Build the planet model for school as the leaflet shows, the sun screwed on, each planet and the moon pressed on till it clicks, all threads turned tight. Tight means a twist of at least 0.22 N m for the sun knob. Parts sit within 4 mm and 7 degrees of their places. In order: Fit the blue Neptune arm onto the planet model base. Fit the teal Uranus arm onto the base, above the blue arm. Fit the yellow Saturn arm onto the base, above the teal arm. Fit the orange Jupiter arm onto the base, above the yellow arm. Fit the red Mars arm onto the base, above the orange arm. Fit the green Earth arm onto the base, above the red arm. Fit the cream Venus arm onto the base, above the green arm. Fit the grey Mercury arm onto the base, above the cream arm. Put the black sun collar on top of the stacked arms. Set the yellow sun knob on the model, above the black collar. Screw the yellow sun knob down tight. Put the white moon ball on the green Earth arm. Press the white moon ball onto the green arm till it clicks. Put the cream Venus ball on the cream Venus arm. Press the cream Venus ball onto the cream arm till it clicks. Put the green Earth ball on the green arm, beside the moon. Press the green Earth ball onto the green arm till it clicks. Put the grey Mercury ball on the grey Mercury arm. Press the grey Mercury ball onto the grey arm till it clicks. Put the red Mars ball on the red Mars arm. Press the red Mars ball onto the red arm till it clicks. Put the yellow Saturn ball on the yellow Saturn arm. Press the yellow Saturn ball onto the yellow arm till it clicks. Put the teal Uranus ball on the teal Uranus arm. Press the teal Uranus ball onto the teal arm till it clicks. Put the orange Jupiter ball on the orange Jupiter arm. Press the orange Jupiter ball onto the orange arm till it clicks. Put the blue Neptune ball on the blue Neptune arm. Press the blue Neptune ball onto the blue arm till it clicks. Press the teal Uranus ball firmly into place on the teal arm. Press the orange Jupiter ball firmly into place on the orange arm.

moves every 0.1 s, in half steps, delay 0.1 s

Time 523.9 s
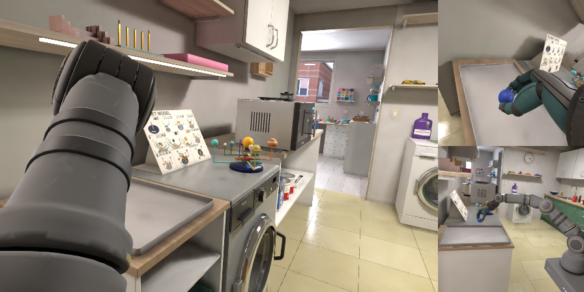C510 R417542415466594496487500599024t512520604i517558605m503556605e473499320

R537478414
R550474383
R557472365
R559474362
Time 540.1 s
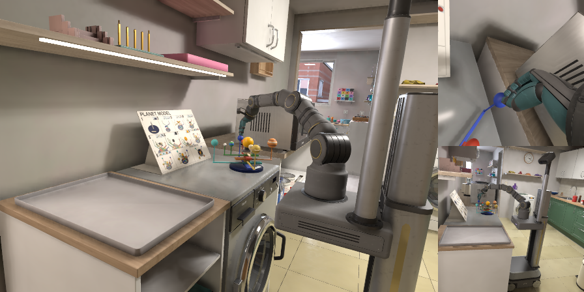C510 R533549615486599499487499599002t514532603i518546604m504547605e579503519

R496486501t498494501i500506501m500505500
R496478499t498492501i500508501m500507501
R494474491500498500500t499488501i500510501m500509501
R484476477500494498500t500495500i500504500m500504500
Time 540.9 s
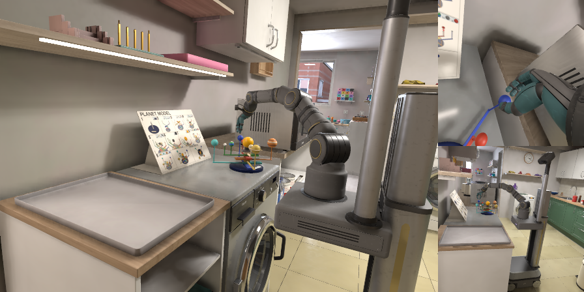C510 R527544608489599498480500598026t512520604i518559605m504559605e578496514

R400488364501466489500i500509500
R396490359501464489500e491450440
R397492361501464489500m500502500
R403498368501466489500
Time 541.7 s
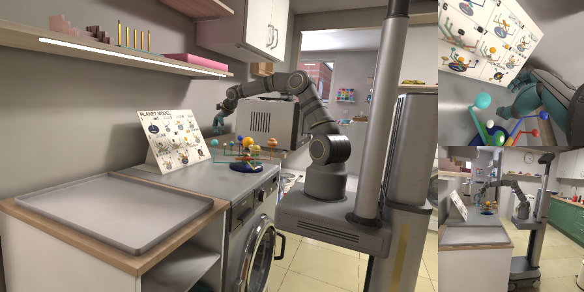C510 R499543569500600499449501586045t512510604i518568605m504568605e574484498

R488510485
hold
hold
hold
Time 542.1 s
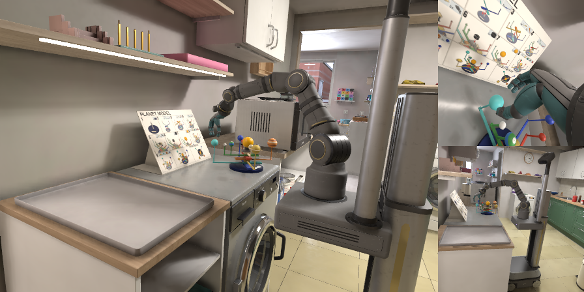C510 R497545566500600499446501584045t512510604i518568605m504568605e574484498

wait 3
R500504500
R500510500
R502522500
R502532500502500500500
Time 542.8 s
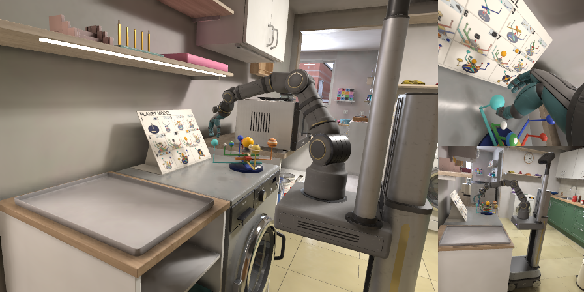C510 R497546566501600498446502584045t512510604i518568605m504568605e573484498

R502538500
R501540498502500501500
R502534500502500501500
R502526500
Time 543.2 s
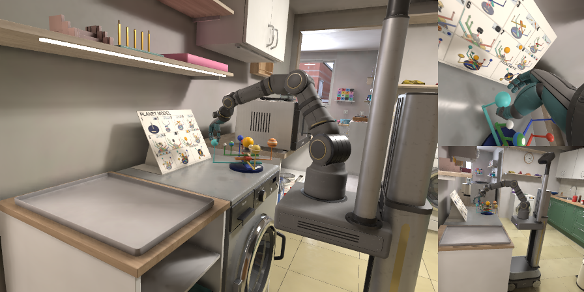C510 R497552566500600500446500584045t512510604i518568605m504568605e573485498

hold
hold
hold
Rt500504500i500497500m500497500
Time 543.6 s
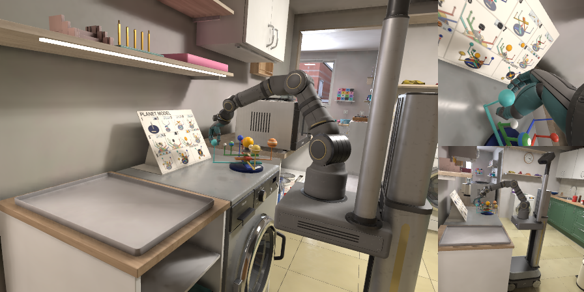C510 R497554566500600500446500584045t512510604i518568605m504568605e573485498

R500500500t500506500i500495500m500495500
Ri500495500m500495500
Rt500505500i500495500m500495500
Rt500504500i500495500m500495500
Rt500504500i500495500m500495500
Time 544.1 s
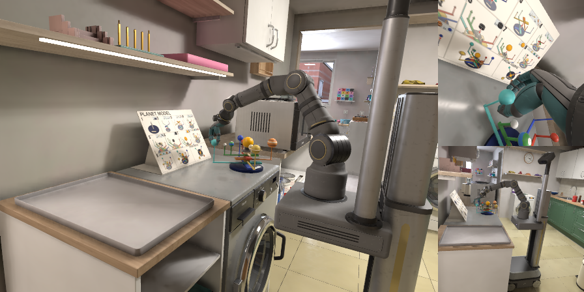C510 R497554566500600500446500584033t512516604i518562605m504562605e573485498

Rt500504500i500494500m500495500
Rt500499500i500499500m500495500
Rt500502499i500498499m500499499
Rt501507499i500496499m500499499
Rt501512498i500493499m500498499
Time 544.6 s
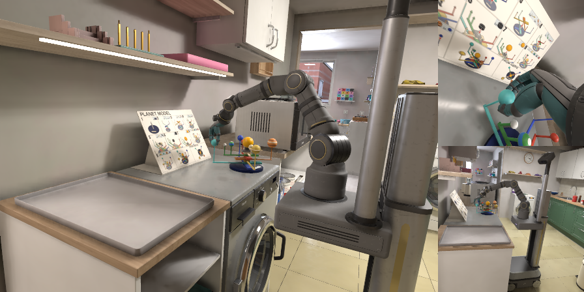C510 R497554566500600500446500584028t513518604i518559605m504558605e573485498

Rt501512498i500493499m500497499
Ri500492498m500496499
Rt501511498i499491498m500495499
hold
R501500498i499492498m500496499
R500500494
R502500491
R501500489
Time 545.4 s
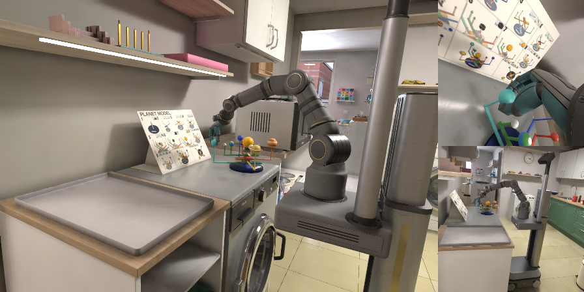C510 R497554565500600500446500584027t512519604i518558606m503557605e573485498

R501500489
R501500487
hold
hold
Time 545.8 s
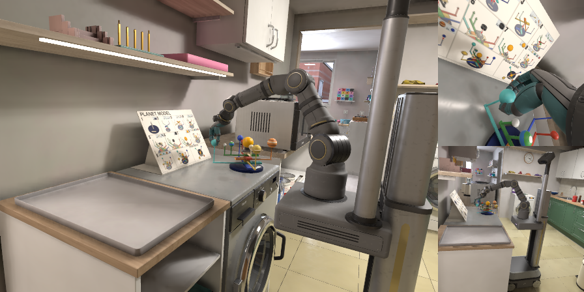C510 R497554564500600500446500584027t512520604i518559606m503559606e573484497

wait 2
R501498496
Rt502507499i500493499m500495499
R500500500t501502500i500497500m500498500
R499500504t500499500i500501500m500501500
Rt500498500
Rt500498500i500501500m500502500
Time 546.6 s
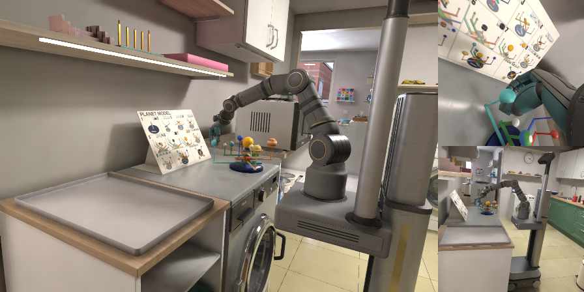C510 R497554564500600500446500584029t511519604i518561606m503560606e573484497

Rt500497500i500502500m500502500
Rt500494500i500505499m500506499
Rt501493500i500507499m500507499
hold
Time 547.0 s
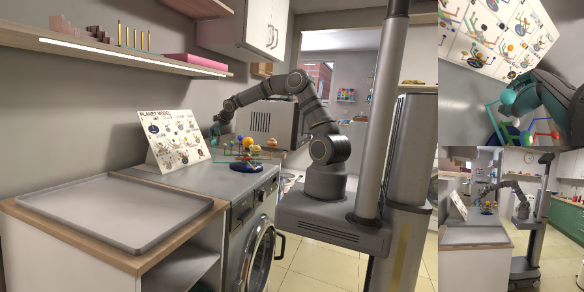C510 R497554564500600500446500584039t511514604i518566605m503566605e573484497

Ri500503500
hold
Ri500499500
R500496500i500499500
R500486500
R504470501t501497500i500502500m501502500
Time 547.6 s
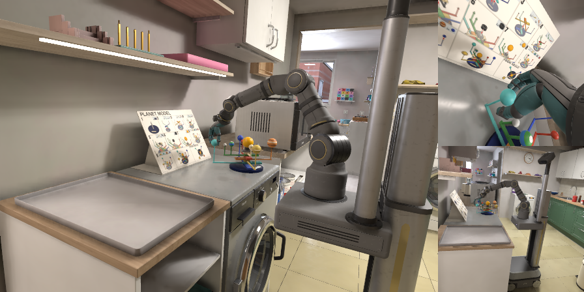C510 R497554564500600500446500584045t512511604i518568605m503569605e573484497

R515446502500496500500
R534428506500492500500t500496500i500504500m500504500
R563418511500486500500t500496500i500504500m500504500
R591424518500480500500i500504500
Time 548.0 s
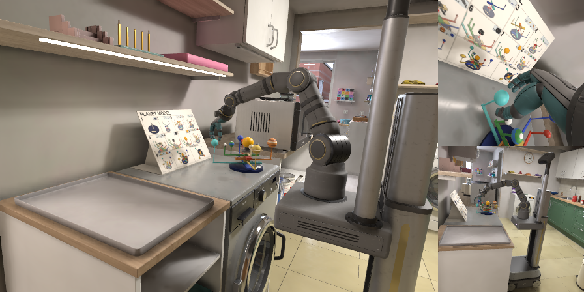C510 R500546564500600500444500583051t513508604i518571605m504571605e577481495

R621442529500474500500t500497500i500503500m500503500
R640464539500470500500i500502500
R653482550500466498500t500498500e578490497
R660492554498464499500
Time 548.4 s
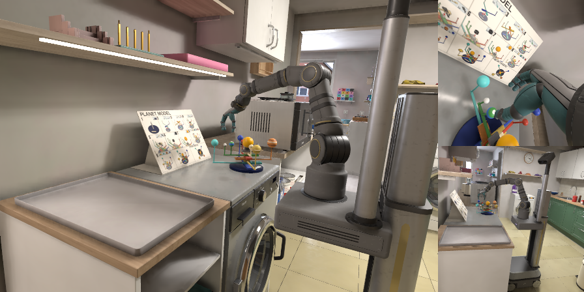C510 R519537569500600501433499575058t513504604i518574605m503575605e589477491

R669496550498464500500
R675500538500464500500
R675506522500464500500
R663516506500468500500
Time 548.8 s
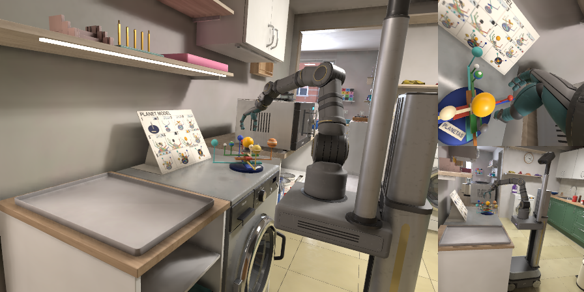C510 R545536576500600500420500560059t513504604i518575605m503575605e600478492

R635528495500472500500
R601534491500480500500
R562536493500486500500
R532530496
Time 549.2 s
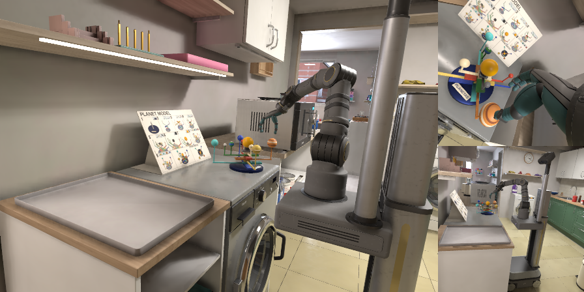C510 R566540576500600500412499548059t513504604i518575605m503575605e607479491

R512520499
hold
R500504500500500498500
hold
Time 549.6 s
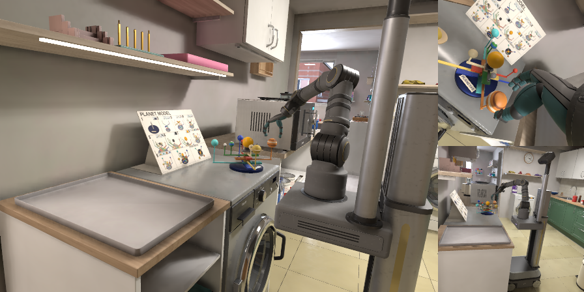C510 R569543576499600500411499546059t513504604i518575605m503575605e608479491

hold
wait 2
R499504502
R499510502
R498522500
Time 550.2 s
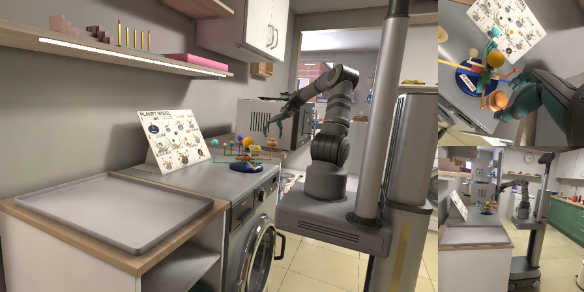C510 R569544576500600500411500546059t513504604i518575605m503575605e608479492

R498532500
R498538500
R498538500
R498532500
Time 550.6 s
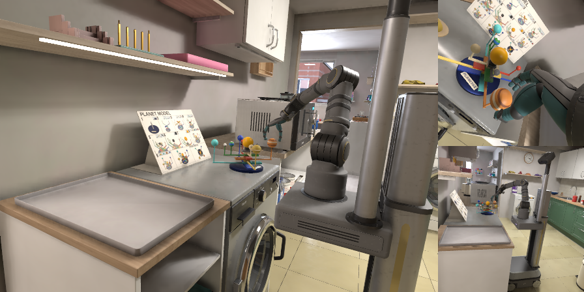C510 R569549576500600500411500546059t513504604i518575605m503575605e609480493

R498524500
R498514500
hold
hold
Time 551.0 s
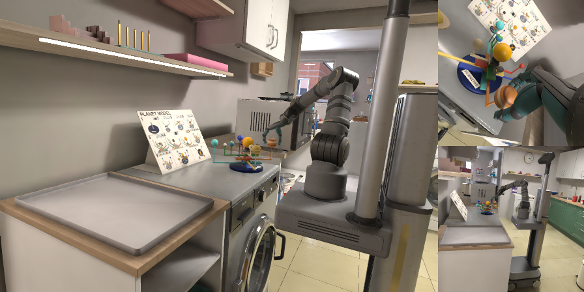C510 R569553576500600500411500546059t513504604i518575605m503575605e610481494

Rt500503500i500497500m500497500
Rt500505500i500494500m500495500
Rt500505500m500495500
Rt500505500i500495500m500495500
Rt500505500i500495500m500495500
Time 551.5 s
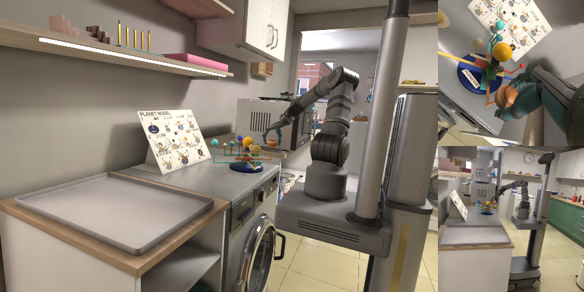C510 R569553576500600500411500546049t513508604i518569605m504570605e610481494

Ri500495500m500495500
Rt500504500i500495500m500495500
Rt500499500i500501500m500495500
Ri500501500m500498500
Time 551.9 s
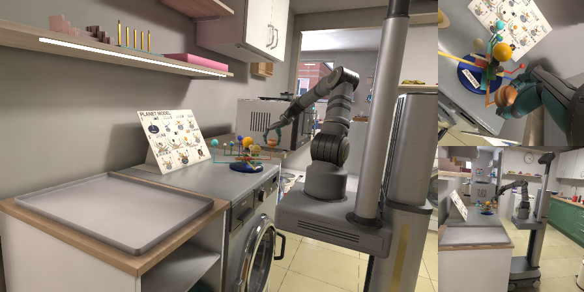C510 R569553576500600500411500546043t513510605i518567605m504564606e610481494

Rt500504500i500497500m500499500
Rt500510499i500494499m500499499
Rt501513499i500492499m500497499
Rt501511499m500496499
Rt501511499i499492499m500495499
hold
R500500498
R499500496
R500500492
R499500490
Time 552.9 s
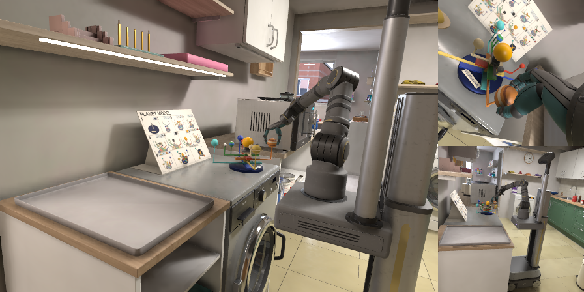C510 R569553575500600500411500546041t513511605i517565605m503564605e610480494

R501500489
R501500489
hold
hold
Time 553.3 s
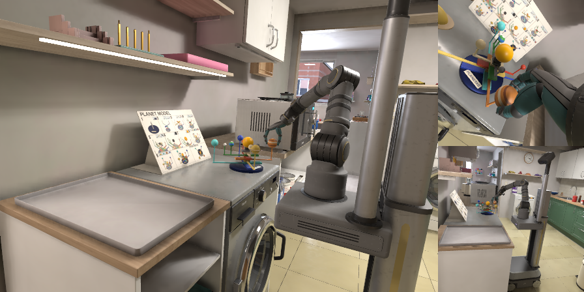C510 R569553574500600500411500546041t513512605i517566605m503564605e609480492

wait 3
Rt500508499i500494499m500496499
R498500500t500503500i500498500m500499500
R499500504t500499500i500501500m500501500
Rt500498500i500501500m500501500
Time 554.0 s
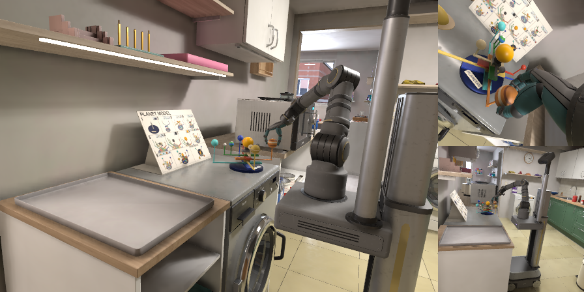C510 R569553574500600500411500546042t513511605i517567605m503565605e610480492

Rt500498500i500502500m500502500
Rt500498500i500502500m500502500
Rt500495500i500505500m500507500
Rt500494500i500507500m501509500
hold
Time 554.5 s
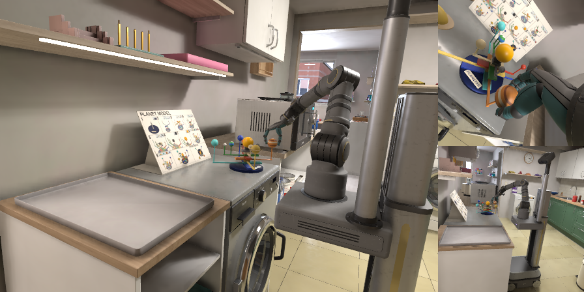C510 R569553574500600500411500546051t513507605i517571605m503570605e610480493

hold
Rm500501500
hold
R498494500
R498484500t500499500i500501500m500501500
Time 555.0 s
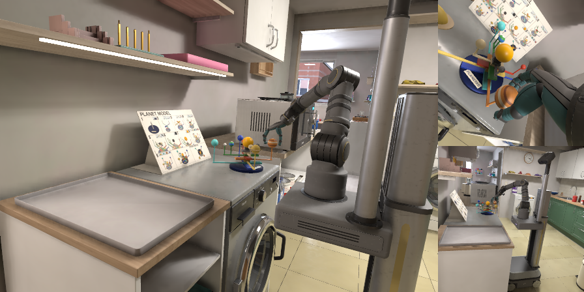C510 R569553574500600500411500546059t512503605i517575605m503575605e610480493

R494464501
R486444503500498500500
R469422510500494500500t500496500i500504500m500504500
R449406517500490500500t500498500i500502500m500501500
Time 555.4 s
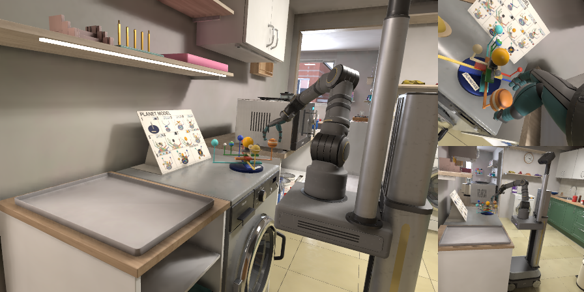C510 R568545575500600500411500545062t512502605i517577605m503577605e608479492

R423400523500484500500t500494500i500506500m500506500
R404400528500480500500t500494500i500506500m500503500
R400416529500480500500t500494500i500506500m500506500
R408434529500482500500t500495499i500505499m500504500
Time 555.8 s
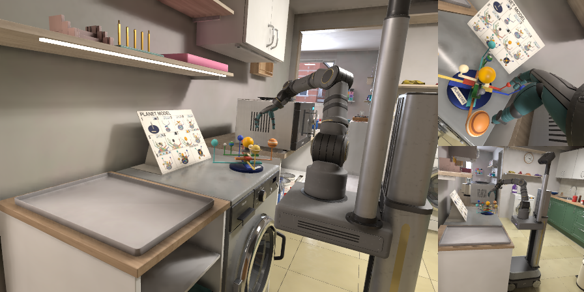C510 R555530579500600500407500536076t512495605i517584605m503582606e604481498

R431460521500486500500t500496499i500504499m500507500
R454482514t500496499i500504499m500506500
R475496508
hold
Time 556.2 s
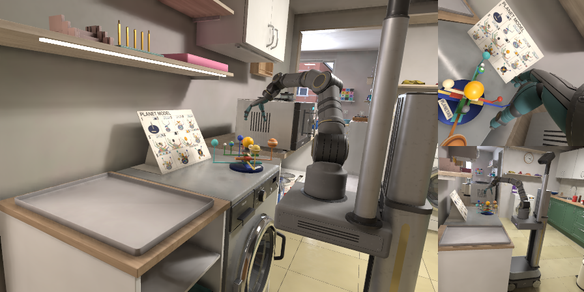C510 R546525582500600500405500531081t512490603i517589604m503589606e600485504

hold
hold
hold
hold
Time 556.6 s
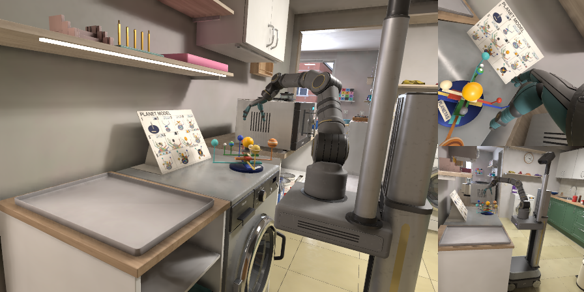C510 R545525582500600500405500531081t512490603i517589604m503589606e600485505

hold
hold
hold
hold
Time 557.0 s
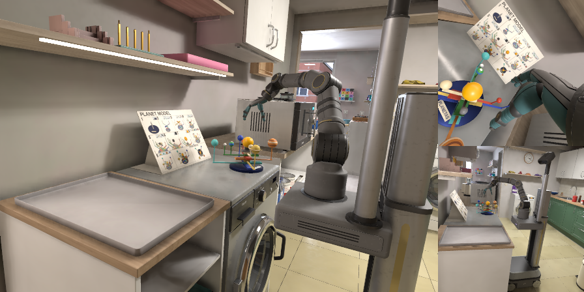C510 R545525582500600500405500531081t512490603i517589604m503589606e600485505

done
